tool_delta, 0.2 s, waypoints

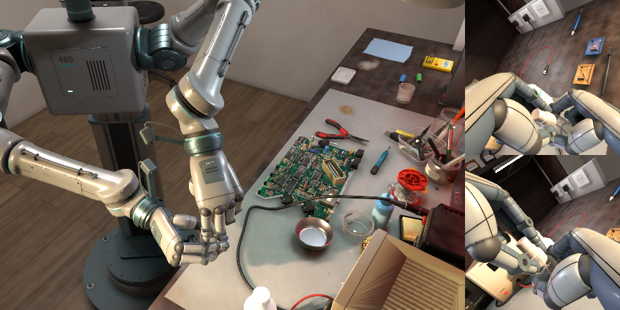R -20 582 441, 97 22 4, 4 0 -100, 1, tips 15 39 120, 22 58 121, 5 52 121, -8 29 64, -18 31 57. L -41 543 444, -1 100 0, -33 0 94, 14, tips 15 -34 122, 24 -64 123, 6 -61 123, -9 -31 75, -17 -31 67. Camera 694, 0 65 76, 100 0 0

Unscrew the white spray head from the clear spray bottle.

R500500500500500500499t503518493i499491497m500493496r500500499l501500500 L500500498500500500486t504468483i498519494m499517491r500501496l502500496
